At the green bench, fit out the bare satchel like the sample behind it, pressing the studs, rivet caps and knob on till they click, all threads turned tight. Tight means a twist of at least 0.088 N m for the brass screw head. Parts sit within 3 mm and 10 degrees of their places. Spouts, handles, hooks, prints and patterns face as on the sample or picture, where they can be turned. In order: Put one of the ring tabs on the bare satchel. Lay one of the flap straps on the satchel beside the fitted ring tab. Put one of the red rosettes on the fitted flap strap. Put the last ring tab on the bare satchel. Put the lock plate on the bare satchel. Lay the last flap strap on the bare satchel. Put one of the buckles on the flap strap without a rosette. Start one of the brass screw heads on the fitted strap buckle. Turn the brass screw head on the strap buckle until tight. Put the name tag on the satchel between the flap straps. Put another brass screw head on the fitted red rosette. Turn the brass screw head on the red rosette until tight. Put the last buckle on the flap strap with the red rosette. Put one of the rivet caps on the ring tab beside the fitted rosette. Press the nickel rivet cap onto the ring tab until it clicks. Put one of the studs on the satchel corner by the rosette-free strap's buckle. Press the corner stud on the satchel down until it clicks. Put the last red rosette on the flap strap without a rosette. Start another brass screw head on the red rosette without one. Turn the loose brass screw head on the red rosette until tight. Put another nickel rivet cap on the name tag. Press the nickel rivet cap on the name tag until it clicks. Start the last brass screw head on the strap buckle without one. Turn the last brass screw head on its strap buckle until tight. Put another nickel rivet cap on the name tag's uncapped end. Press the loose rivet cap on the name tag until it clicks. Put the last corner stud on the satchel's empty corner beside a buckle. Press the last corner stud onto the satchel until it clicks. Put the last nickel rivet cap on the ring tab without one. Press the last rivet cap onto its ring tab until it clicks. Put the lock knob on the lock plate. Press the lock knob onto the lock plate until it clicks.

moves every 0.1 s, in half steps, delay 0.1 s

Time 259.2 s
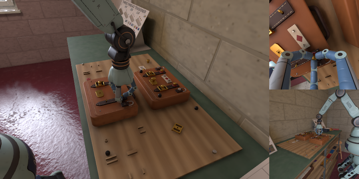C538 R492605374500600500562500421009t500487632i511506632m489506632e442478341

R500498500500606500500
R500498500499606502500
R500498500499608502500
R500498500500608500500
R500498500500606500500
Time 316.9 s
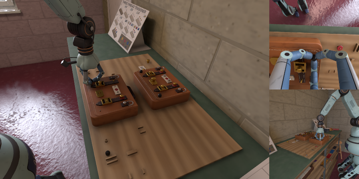C538 R456608403500600500512500599012t500486631i512506632m488507631e429477354

Rt500496500i504502500m496502500
Rt500497500
Ri502501500
Ri501501500
Rm499501500
hold
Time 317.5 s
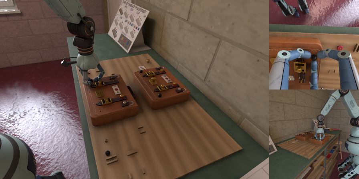C538 R456608403500600500512500599020t500482631i516509631m485509631e429477354

R500498500
R500496500
R500492500t500499501
R500482500i501501501m499500501
R500478500t500499501
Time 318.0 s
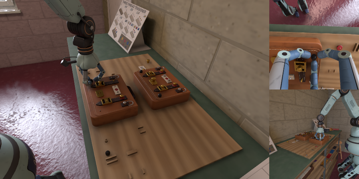C538 R456606403500600500512500599021t500481632i516509631m484510631e428476352

R500486500
hold
hold
R500496500t500502500i498499500m502499500
R498492499t500505500i496498500m504498500
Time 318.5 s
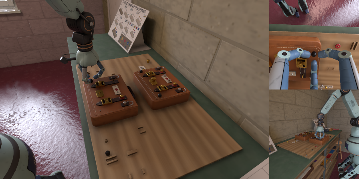C538 R456604403500600500512500599022t500481633i517509632m483509632e427476351

Rt500505500
Rt500504500i496498500m504498500
Rt500504500i496498500m504498500
R502502501t500504500i496498500m504498500
Rt500504500i496498500m504498500
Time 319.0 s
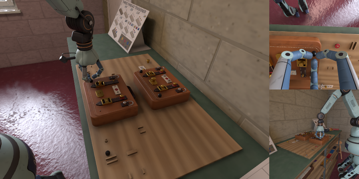C538 R455603403500600500512500599009t500488633i511506632m489506632e427475351

R500502500t500504500i496498500m504498500
R500504500t500505500i496497500m504497500
Rt500505500i496497500m504497500
R500502500t500504500i496497500m504497500
R500502500t500503498i496498497m504498497
R498510499t500506496i493496495m507496495
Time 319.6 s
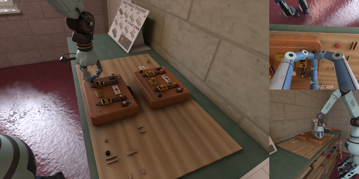C538 R456604403500600500512500599000t500493634i507504634m493504634e427476351

R500518500t500511492i487492488m514492488
R500522500t500515489i481489483m519489483
R500526500
R502526501t500513491
R502528501i483490486m517489486
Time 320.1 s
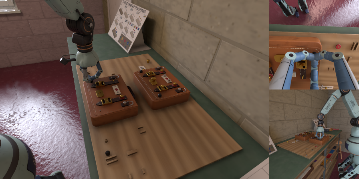C538 R455605403500600500512500599000t500495631i506504631m495504631e428476352

hold
hold
R500518500
R500508500
R500498500
R500488500
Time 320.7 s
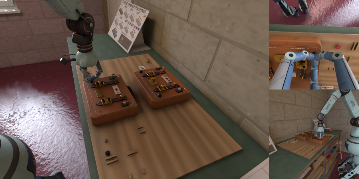C538 R455604403500600500512500599000t500494632i506503632m495504631e427476352

Ri483490485
R500494500
hold
hold
R497488508
R493478517500498500500t500506494i490494490m510494490
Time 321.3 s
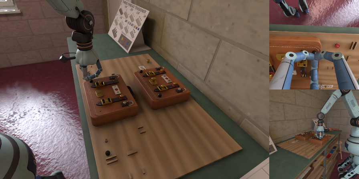C538 R455603403500600500512500599000t500494632i506503632m495503632e427475351

R487484530500496500500t500493499i503502497m496502497
R482496541500494500500t500483501i514508501m486508501
R481506548500492500500t500483502i514509501m485509502
R483510546500492500500t500489501i511507502
R481514545500492500500m495503501
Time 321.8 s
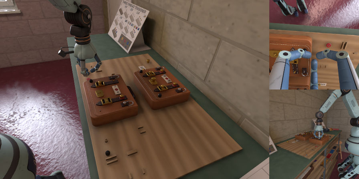C538 R452600411500600499508501600021t500480633i515509632m485509632e426476354

R481516545502494501500t500500499i502501500
R482520544502496501500
R483522539500496500500
R489528526
R495528514
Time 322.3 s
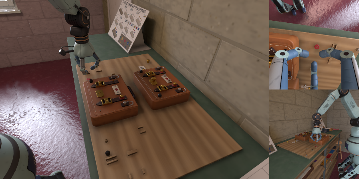C538 R446606424500600499503501600031t500477632i520512632m480512633e426483364

R499516504
R500506500
hold
hold
R498512499
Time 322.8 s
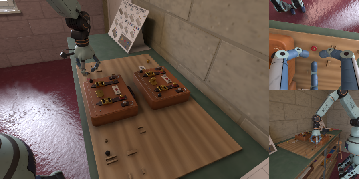C538 R446609425500600499503501600031t500477632i520512632m480512633e426484366

R498524499
R498530499
R498530499
R498532496
R498530499
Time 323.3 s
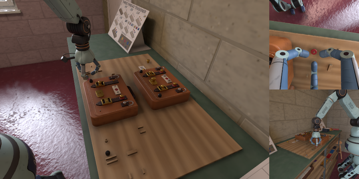C538 R446615424500600499503501600031t500477632i520512632m480512633e427487369

R500522500
R500514500
hold
hold
R500500500
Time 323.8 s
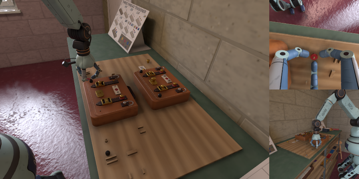C538 R445620424500600499503501600031t500477632i520512632m480512633e428490371

hold
Rt500505501i496498501m504497500
R500502500
Rt500505500i496497500m504497500
R500502500t500504500i495497500m504498500
Rt500500499i497498499m503499499
Rt500502498i495497497m505497497
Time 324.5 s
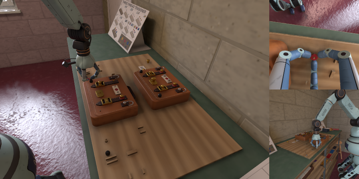C538 R445620424500600499503501600018t500483633i515509633m485509633e428490371

Rt500500499i499499499m501499499
Rt500502499i497498498m503498498
Rt500503499i496498498m503498498
hold
R500498500m503498498
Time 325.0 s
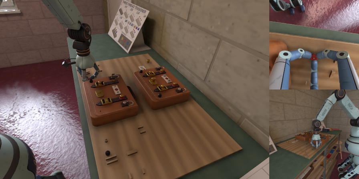C538 R445620424500600499503501600014t500484632i513508631m487507631e428490371

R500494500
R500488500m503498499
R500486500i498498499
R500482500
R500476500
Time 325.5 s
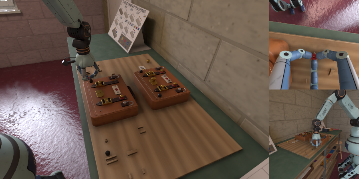C538 R445618424500600499503501600013t500484632i512507631m488507631e428489370

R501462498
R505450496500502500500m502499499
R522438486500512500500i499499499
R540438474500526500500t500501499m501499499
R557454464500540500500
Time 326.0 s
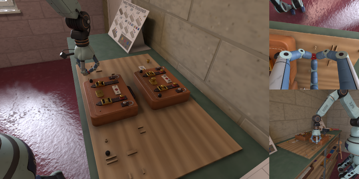C538 R449605422500600500509500600013t500484632i512507632m488507632e426481361

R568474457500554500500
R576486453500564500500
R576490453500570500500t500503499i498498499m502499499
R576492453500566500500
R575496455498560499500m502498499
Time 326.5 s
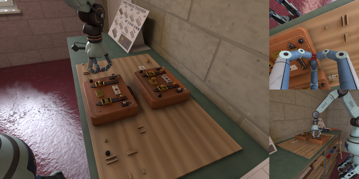C538 R468599411500600500560500580013t500484632i512507632m488507631e433479354

R564504459498548499500
R552512468498534499500t500502499m501498500
R530518482500518500500i499499500m500499500
R512520494t500501499i500499500
hold
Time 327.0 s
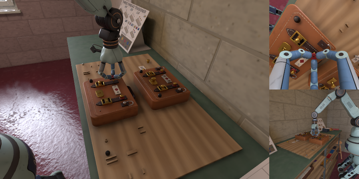C538 R481601402499600500582501557013t500484632i512507632m488507632e438481352

Ri501500500m499500500
R499500502
hold
Ri499499500m501500500
R499504502i498499499m502499499
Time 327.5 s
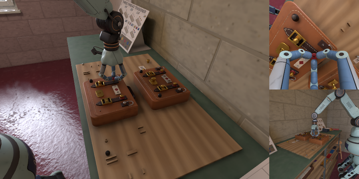C538 R481602402499600500582500557014t500485632i513507632m487507632e438481353

R501508503t500501500
R501510503
R502508501
R500510500
R500510500m501500500
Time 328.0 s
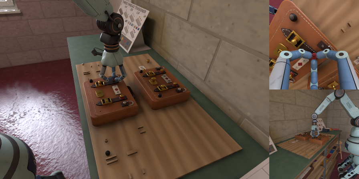C538 R482604403500600500582500557013t500485632i513507632m487507632e439482354

R500510500498500499500i499500500
R500498500500500500500
hold
Rm500499500
hold
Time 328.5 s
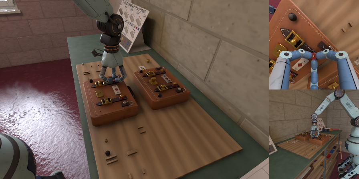C538 R482605403500600500582500557013t500485632i512507632m487508633e439482354

hold
hold
Rt500499501i501501500m499501500
hold
hold
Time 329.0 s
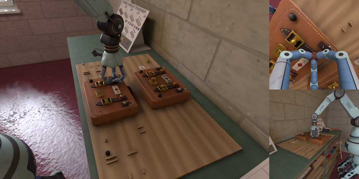C538 R482605403500600500582500557013t500485632i512507632m487507632e439482354

hold
hold
hold
hold
hold
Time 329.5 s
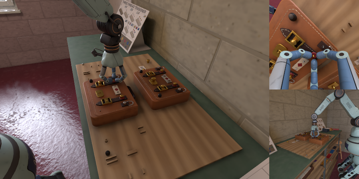C538 R482605403500600500582500557015t500485633i513508632m486508633e439482354

hold
hold
hold
R500484500
R500466500
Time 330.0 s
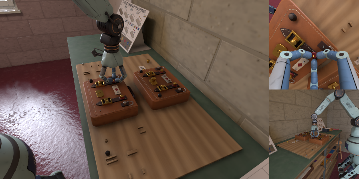C538 R482605403500600500582500557015t500485633i513508632m486508633e439482354

R499452497
R502448494
R504448491
R506452485
R509454477
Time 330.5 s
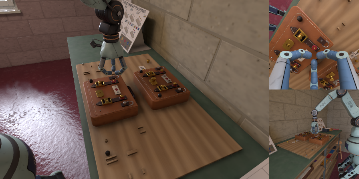C538 R482591401500600500582500557015t500485633i513508632m486508633e434476347

R509458472
R508468474
R506478480
R505490489
hold
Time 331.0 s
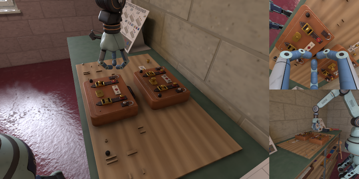C538 R484583395500600500582500557015t500485633i513508632m486508633e432473342

hold
hold
B500501500
B501503500
B503507500
B504511500
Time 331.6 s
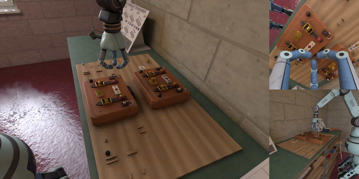C538 R484582395500600500582500557015t500485633i513508632m486508633e431473344

B505515500
B507519500
B508522500
B509525501
B510528501
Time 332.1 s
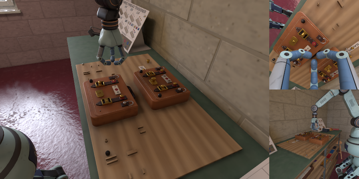C538 R481583404500600500582500557015t500485633i513508632m486508633e428473351

B511531500
B511533500
B512534500
B513536501
B514537501
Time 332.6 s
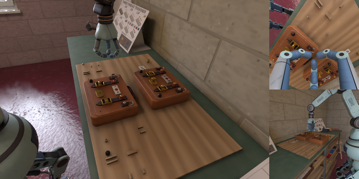C538 R474583422500600500582500557015t500485633i513508632m486508633e421473372

B514539500
B513539500
B513539500
B514538501
B514538501
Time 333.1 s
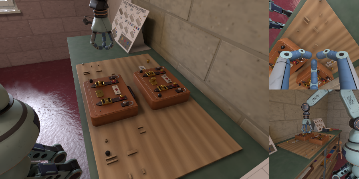C538 R466583443500600500582500557015t500485633i513508632m486508633e413473393

B513537500
B513536500
B512534500
B511531501
B510529501
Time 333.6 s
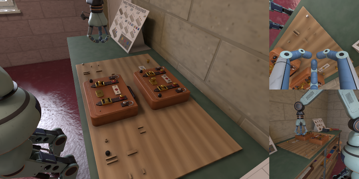C538 R458583463500600500582500557015t500485633i513508632m486508633e405473411

B509526500
B508523500
B507520500
B506516500
B505513500
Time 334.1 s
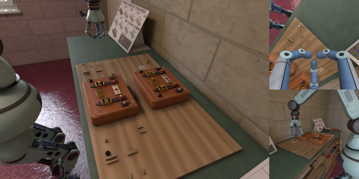C538 R454583475500600500582500557015t500485633i513508632m486508633e401473422

B504509500
B502506500
hold
hold
hold
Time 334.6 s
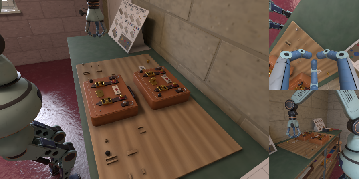C538 R452583479500600500582500557015t500485633i513508632m486508633e400473426

hold
hold
hold
hold
R515506493500494500500t500497500i503501500m497501500
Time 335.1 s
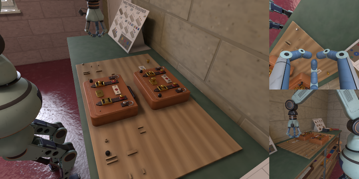C538 R452583479500600500582500557015t500485633i513508632m486508633e400473426

R534514487500486500500
R552522480500476500500t500497500m498501500
R566526475500470500500
R574530471500464500500
R582534466501460498500
